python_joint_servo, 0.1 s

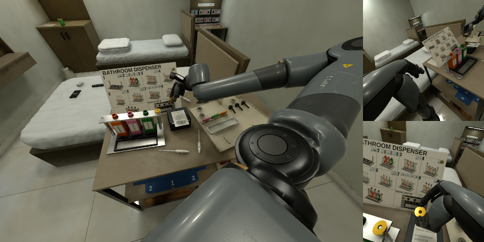R joints 73 112 -91 136 47 -39 110, 536 -323 181, 23 39 -89, 83 -56 -3, 11, tips 17 24 124, 25 59 125, 6 45 63, -14 43 56. L joints 54 64 -12 70 105 -95 -24, 617 356 304, -16 -30 -94, -68 72 -11, 96, tips 17 13 122, 29 -106 123, 6 -107 125, -18 -107 121. Torso joints 611. Base. Head -38 48. Camera 112 -49 564, 53 -41 -74, -62 -79 0
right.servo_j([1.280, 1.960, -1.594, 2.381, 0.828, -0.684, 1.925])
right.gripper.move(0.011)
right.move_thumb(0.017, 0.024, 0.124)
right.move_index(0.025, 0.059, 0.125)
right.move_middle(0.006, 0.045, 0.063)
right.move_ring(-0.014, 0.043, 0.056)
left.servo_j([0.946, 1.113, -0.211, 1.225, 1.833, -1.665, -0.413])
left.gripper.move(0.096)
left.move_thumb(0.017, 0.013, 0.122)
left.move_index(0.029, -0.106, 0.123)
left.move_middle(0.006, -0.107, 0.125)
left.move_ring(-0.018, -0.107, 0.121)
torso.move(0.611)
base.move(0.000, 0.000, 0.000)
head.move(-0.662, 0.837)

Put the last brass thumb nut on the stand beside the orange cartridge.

right.servo_j([1.321, 1.808, -1.527, 2.370, 0.855, -0.819, 1.979])
right.gripper.move(0.000)
right.move_thumb(0.023, 0.051, 0.116)
right.move_index(0.023, 0.034, 0.113)
right.move_ring(-0.013, 0.043, 0.056)
left.servo_j([0.946, 1.112, -0.211, 1.223, 1.833, -1.665, -0.414])
